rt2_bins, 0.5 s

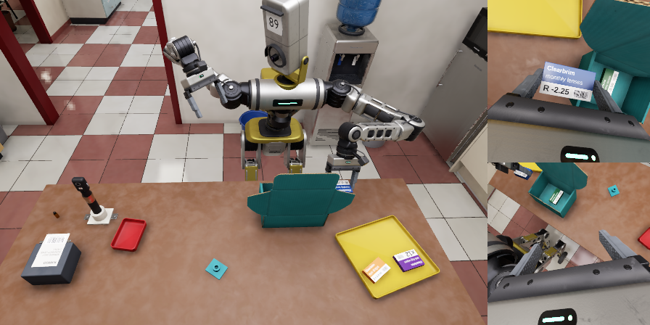R 217 -293 371, 41 40 -82, 70 -71 0, 110. L 400 171 138, 41 -5 -91, 8 -99 10, 92. Base. Camera 1037 -241 947, -69 6 -72, 6 100 2

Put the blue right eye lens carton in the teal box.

0 128 128 128 128 128 128 0 135 40 126 141 118 117 61 128 128 128
